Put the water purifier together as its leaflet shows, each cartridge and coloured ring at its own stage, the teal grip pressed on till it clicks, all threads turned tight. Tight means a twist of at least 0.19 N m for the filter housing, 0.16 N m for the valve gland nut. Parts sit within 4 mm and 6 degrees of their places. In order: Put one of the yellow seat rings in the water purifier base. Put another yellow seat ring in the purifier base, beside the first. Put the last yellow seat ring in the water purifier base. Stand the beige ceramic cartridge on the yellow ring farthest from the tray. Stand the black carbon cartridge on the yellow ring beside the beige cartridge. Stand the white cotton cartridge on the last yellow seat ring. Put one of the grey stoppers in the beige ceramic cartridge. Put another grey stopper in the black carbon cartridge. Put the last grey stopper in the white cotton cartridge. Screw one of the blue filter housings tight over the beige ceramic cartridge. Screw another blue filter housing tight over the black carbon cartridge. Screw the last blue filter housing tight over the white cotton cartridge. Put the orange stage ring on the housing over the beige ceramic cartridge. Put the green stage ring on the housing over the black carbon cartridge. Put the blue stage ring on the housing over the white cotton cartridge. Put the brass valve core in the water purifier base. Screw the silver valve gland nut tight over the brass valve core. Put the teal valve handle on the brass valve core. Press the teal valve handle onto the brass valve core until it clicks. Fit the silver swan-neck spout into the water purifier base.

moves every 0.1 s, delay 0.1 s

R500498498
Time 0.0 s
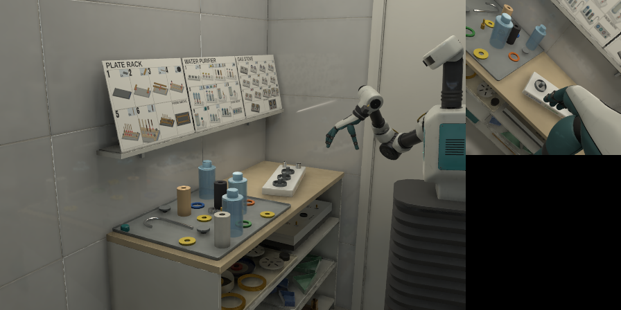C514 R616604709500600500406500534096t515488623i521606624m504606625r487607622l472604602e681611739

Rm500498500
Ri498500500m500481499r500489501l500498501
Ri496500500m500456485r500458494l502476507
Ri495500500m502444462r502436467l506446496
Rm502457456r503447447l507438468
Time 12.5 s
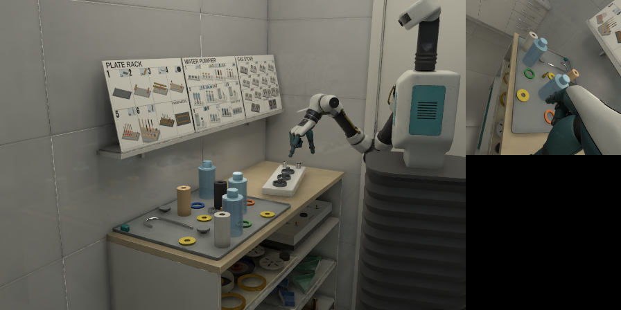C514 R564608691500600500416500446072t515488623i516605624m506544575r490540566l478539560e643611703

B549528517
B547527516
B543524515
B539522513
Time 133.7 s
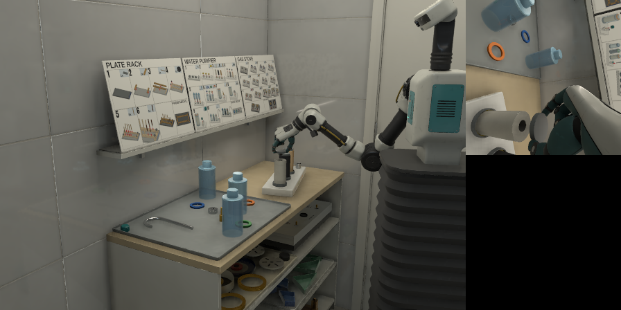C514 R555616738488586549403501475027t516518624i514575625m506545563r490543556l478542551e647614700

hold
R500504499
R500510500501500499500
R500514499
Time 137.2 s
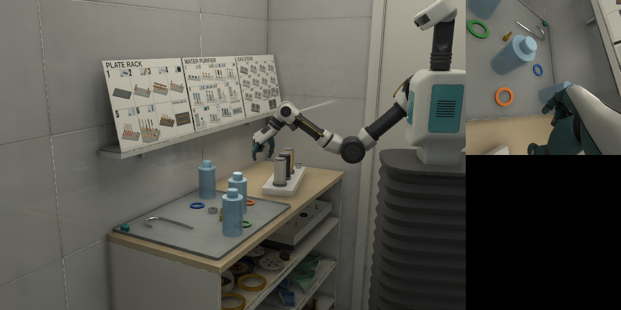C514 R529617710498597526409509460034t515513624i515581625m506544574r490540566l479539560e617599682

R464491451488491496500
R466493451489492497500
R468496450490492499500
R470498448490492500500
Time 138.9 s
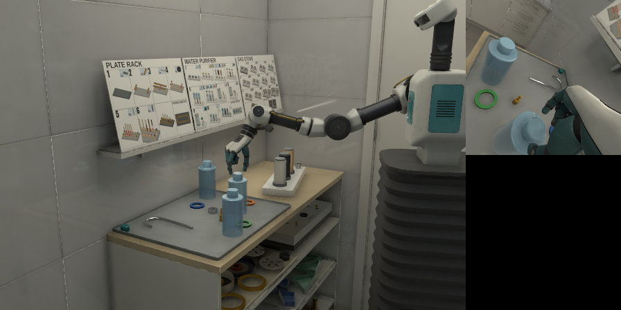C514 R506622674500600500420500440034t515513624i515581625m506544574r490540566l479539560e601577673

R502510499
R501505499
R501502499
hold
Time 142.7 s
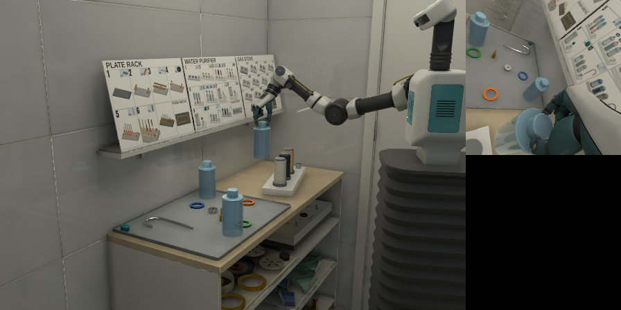C514 R537585751500600500411500455022t515522624i515571625m506545562r490543556l478541551e615568720

R535483543501504500500
R536486542501504500500
R538490541500503500500
R540493541500503500500
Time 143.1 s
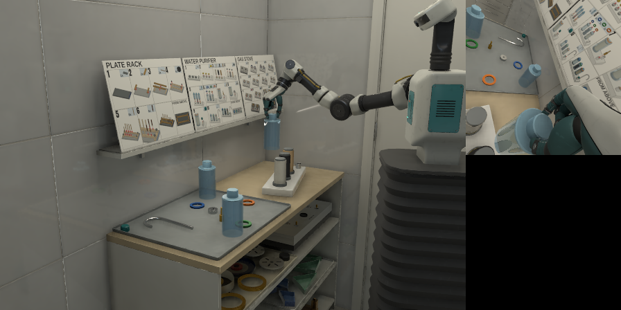C514 R550580769500600501409500460022t515522624i515571625m506545562r490543556l478541551e623564731

R541496540500502500500
R541499538500502500500
R537502533500502500500
R528505525
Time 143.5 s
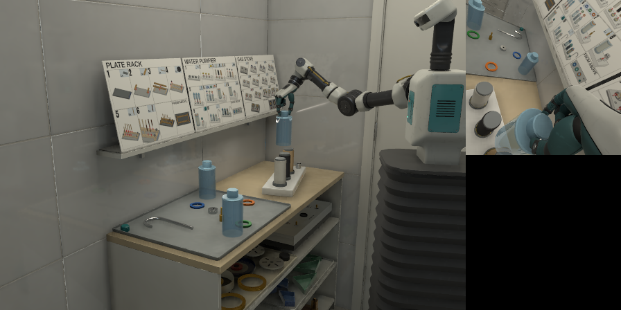C514 R566580785500600500407500462022t515521624i515571625m506545562r490543556l478541551e634561739

R517505514501501500500
R508502505
hold
hold
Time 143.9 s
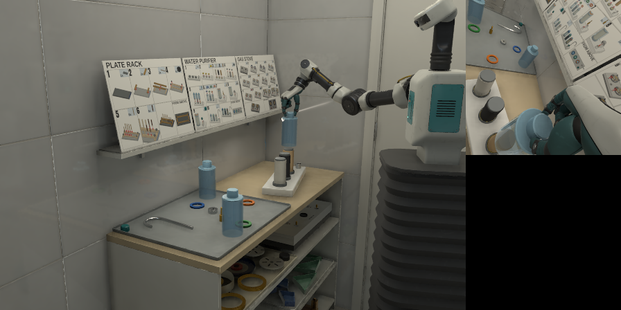C514 R570582789500600501407500463022t515522624i515571625m506545562r490543556l478541551e637561741

hold
hold
R502497497
hold
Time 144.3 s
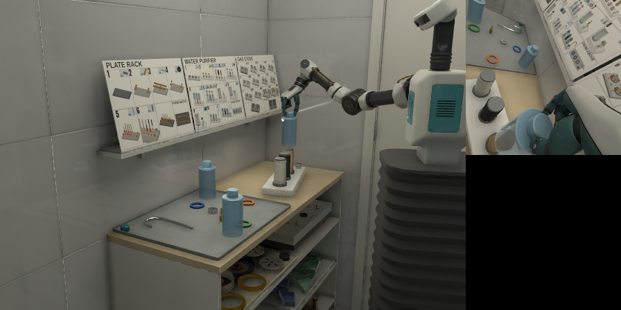C514 R570582789500600501407500463022t515522624i515571625m506545562r490543556l478541551e637561741

R502497497
hold
hold
R502509497499500501500
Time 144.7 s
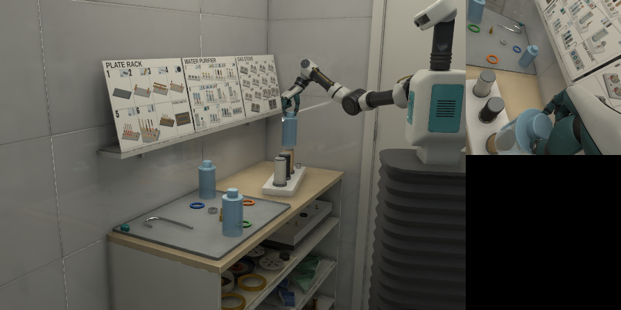C514 R570582789500600501407500463022t515522624i515571625m506545562r490543556l478541551e637561741

R502521497
R502531497
R501534498
R501536498t500514497i502485496
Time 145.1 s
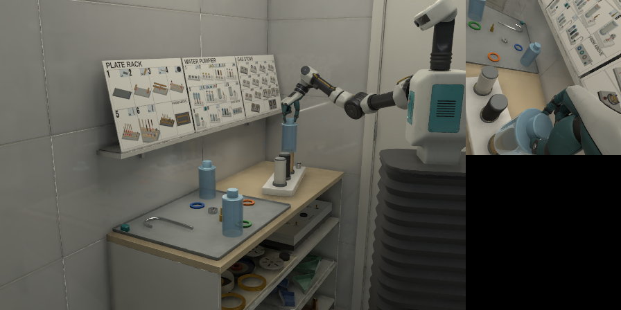C514 R570593789499600500407499463022t515522624i515571625m506545562r490543556l478541551e641567741

R501536498
R501533497
R502530497
R502522498
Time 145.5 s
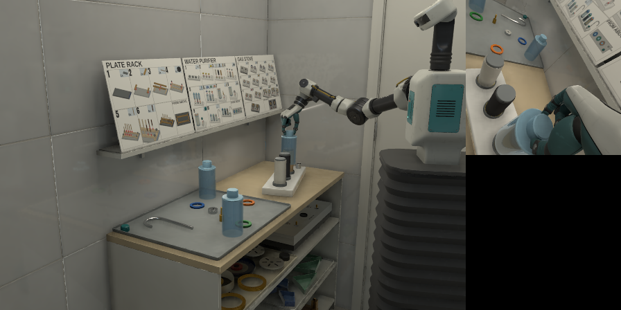C514 R570608789499600500407499463022t514521624i515570625m506545562r490543556l478541551e643573740

R502516498
R501511498
R501508498
R501504498
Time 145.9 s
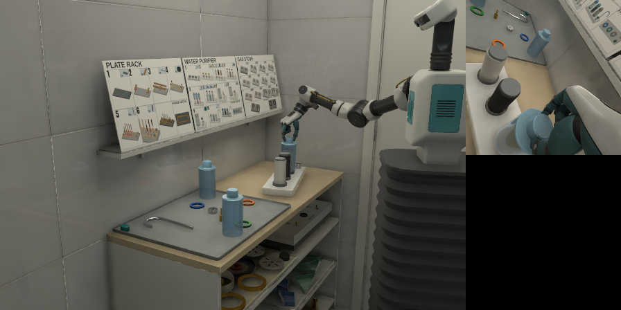C514 R570614789499600500407499463022t514521624i515570625m506545562r490543556l478541551e643574739

hold
R502498497
hold
hold
R502498498500514500500t503517497i502484496
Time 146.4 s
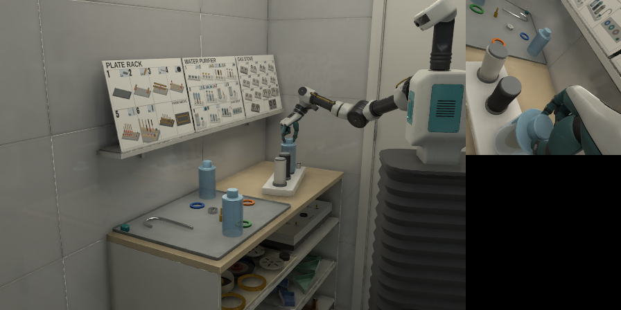C514 R570615789499600500407499463021t513521624i515571625m506545562r490543556l478541551e643574739

R502498498500529500500i503483496
R503498497500539500500t504518497
R502498497500543500500
R502499497500544500500
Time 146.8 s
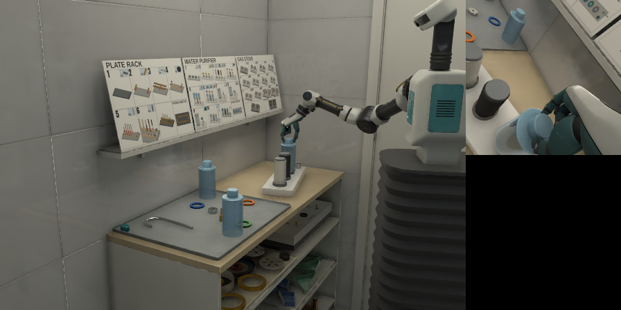C514 R570615789500600501400500509020t512523624i516572626m506545562r490543556l478541551e656583740

R501499497500546501500t506515496
R501499497500549500500
R501499498500553500500
R501499498500558500500
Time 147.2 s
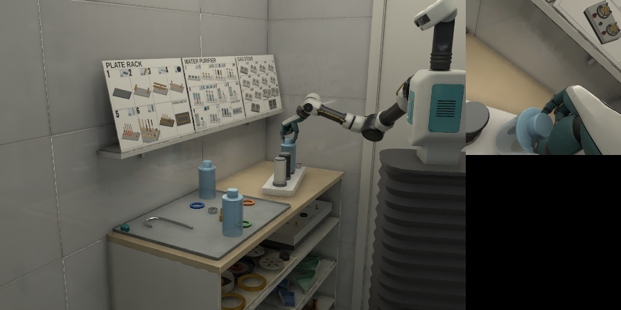C514 R570615789500600501427499568020t514524624i516572626m506545562r490543556l478541551e655592734

R502499497500561500500
R502499497500564499500
R501499497500560499500
R501499497500555498500
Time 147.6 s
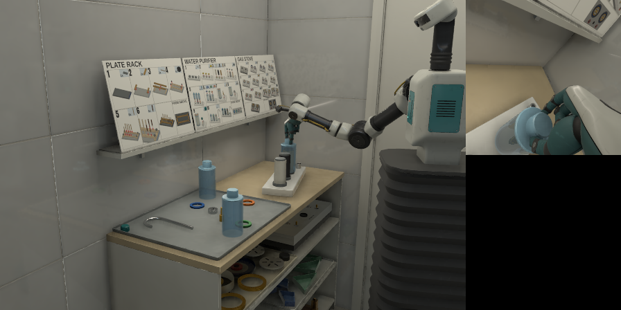C514 R570615789499600500502500600021t516523624i516572626m506545562r490543556l478541551e634593721

R502499497500549499500
R502498497500541499500
R502498498500534499500
R502499498499529499500t501513497i501484496
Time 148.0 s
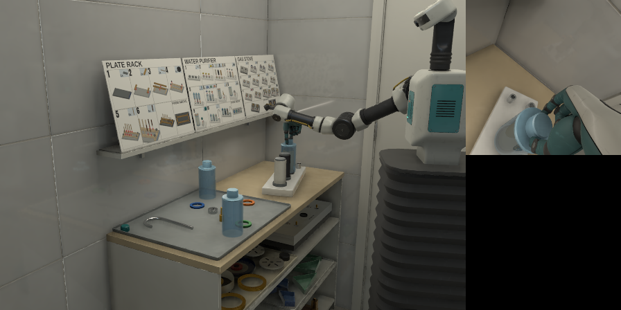C514 R570615789500600500556500583021t516522624i516571626m506545562r490543556l478541551e618580716

R502499497500520499500t500506499i500494499
Rt501500500i500501500
R501499497500494500500t500498500i500504500
R501498497500482500500t500498500
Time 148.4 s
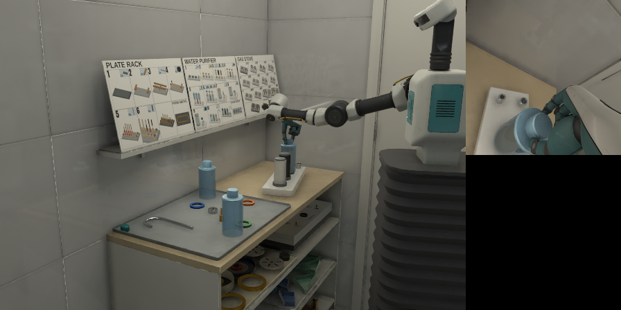C514 R570615789501600500568500574023t517521624i516574626m506545562r490543556l478541551e613572716

R501498497500474500500
R501497498500467500500t500499500
R501497499500461501500
R501498499500455501500
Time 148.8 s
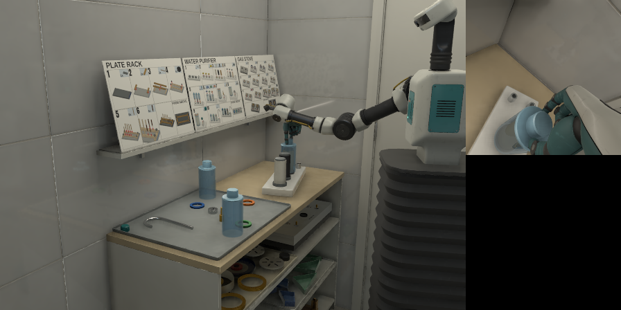C514 R570615788501600500531500595026t517520624i516576625m506545562r490543556l478541551e625588717

R501498498500449501500
R501498498500444500500i501499500
R501497498500443500500
R501497498499443501500
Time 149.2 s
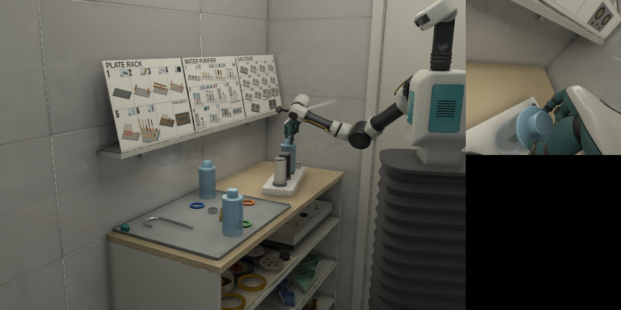C514 R571615788501600501459500591026t517519624i516576626m506545562r490543556l478541551e645595726

R501497498499443501500
R501497499499445501500i500497500
R501497499499449501500
R501497499499453501500t498504500i499500500m500499511r500497510l501498508
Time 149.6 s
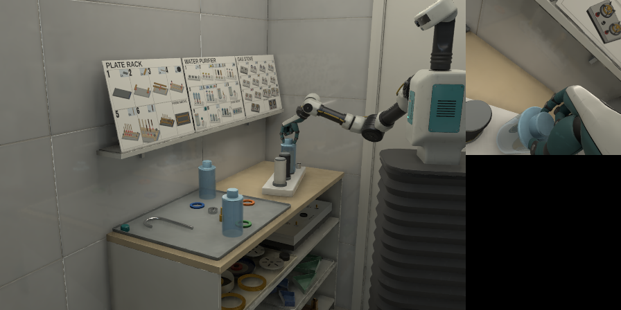C514 R571615788501600501408501538027t517519624i516577626m506545562r490543556l478541551e658587738

R501497499499457501500m500499512l501498509
R501497500499462501500
R501497500499475501500t500502500i500494499l500500502
Rt501508499i501488498m500500498r500500498l500500498
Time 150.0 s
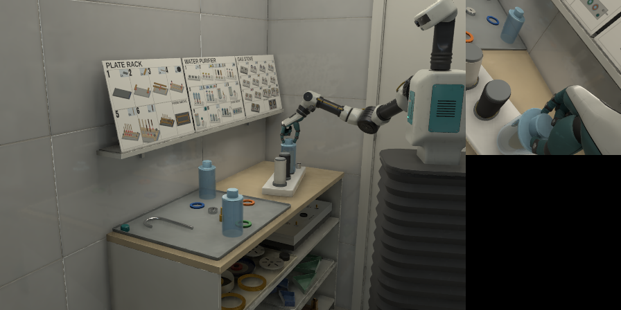C514 R571615788500600500401500489022t515523624i515576625m506544574r490540566l479539560e652580740

R501498498500498500500t501514497i501482497m500500497r500500497
Rt500513497i501486497m500500497l501500497
Rt500514497i501485497m500500497r500500497
R501498499500507500500t501515497m500500497r500500497l501501498
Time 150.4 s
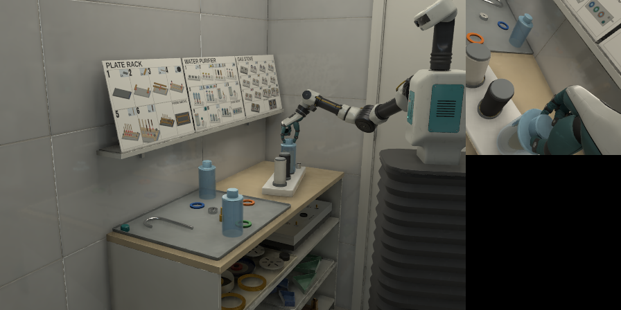C514 R570615788500600500401500487019t515524624i515572625m507544571r490540562l479539556e652580740

R501498499500520500500i502485497m500500497l500500498
R501499499500533500500t501516496i502485497m500500497r500500497l500500498
R501499499500541500500i502484497m500500497l500500498
R501499499500545500500i501483496m500500497r500501497l500501498
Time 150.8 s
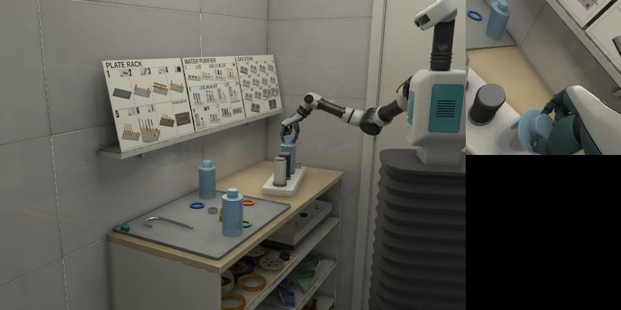C514 R570615788500600499403500525019t515525624i516573625m507544567r490540559l479540554e658585739

R501499499500549500500m500500497l500501498
R501499499500553499500
R502499500500557499500
R503499499500558499500i502482496m500501499r500501499l500501499
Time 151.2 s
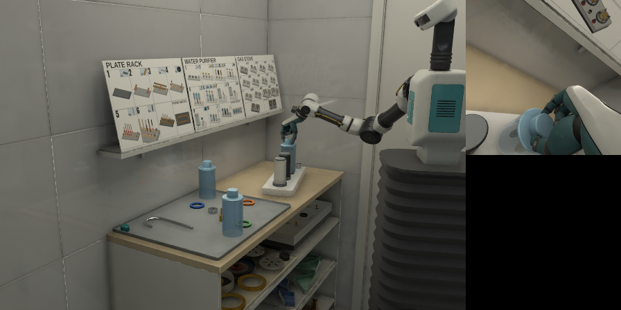C514 R570615788499600499443500582019t516525624i515573625m507544564r490541557l478541552e651594730

R503499499500558499500
R504499499500557498500
R504499498500553498500t499515496r499501499
R504499497500549498500
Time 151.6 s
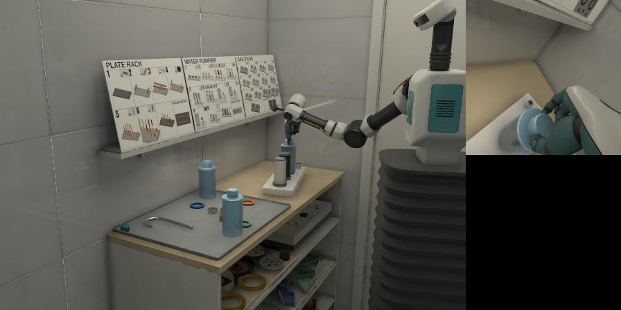C514 R569615789498600500516501599019t518525624i516573625m507545563r490542556l478542551e630591719

R504499497500543498500
R504499497499537498500
R504499497499531499500t497514496i501484496r500501500
R505499496499521499500t498506499i500493499
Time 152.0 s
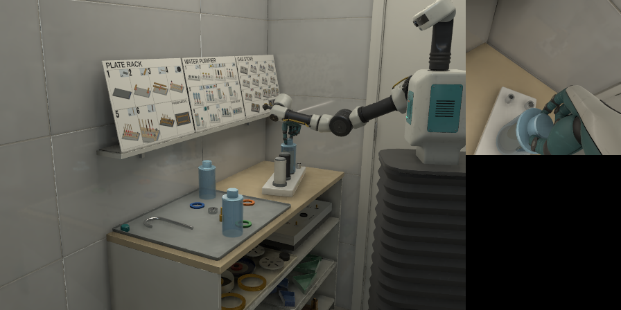C514 R569615789499600500563500578020t518524624i516572625m507545563r490542556l478542551e615576716

R505499496500510499500t500501500i500501500r500499500
R504499495499496500500t500498500i500504500r500499500
R504499496499484500500t500498500i500504500
R503499497499475500500t499498500
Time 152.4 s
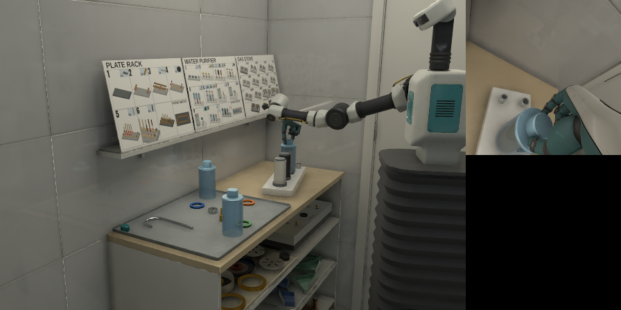C514 R570615788500600500563500578024t519521624i516576625m507545563r490542556l478542551e616577716

R501499498500466500500
R500499499500459500500t499498500i500499500m500500502r500500501l500499501
R501498499500454500500t498498500m500499505r500498503l500500503
R501498499500449500500i499499500m500499506l500500503
